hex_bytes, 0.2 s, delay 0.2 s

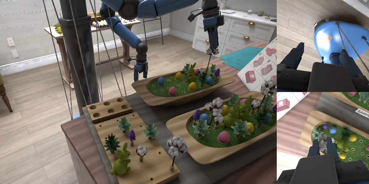R 342 286 799, 30 94 -16, -48 1 -88, 22. L 30 657 1114, 0 100 0, -59 0 -81, 94. Base. Camera 1339, 1 57 82, 100 -2 0

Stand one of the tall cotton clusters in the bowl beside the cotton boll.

7CB80288E800800800C9B800800800800800800000800800800
